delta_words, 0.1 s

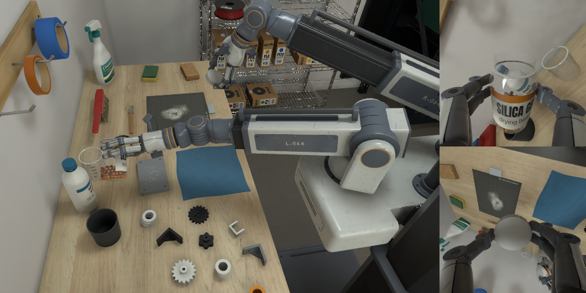R 8 547 864, -43 89 16, 37 33 -86, 52, tips 0 -35 145, 12 33 146, -12 34 146. L -269 636 602, -96 21 -19, 6 82 58, 63, tips 0 41 145, 12 -39 147, -12 -39 146. Camera 817, 3 70 71, 100 -4 0

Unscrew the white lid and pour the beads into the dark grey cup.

R close 15t500528491i500478494m500477494 L right 10 down 4 near 64 tipnear 2 ccw 13 tipright 1 close 15t500470493i500523496m500523496
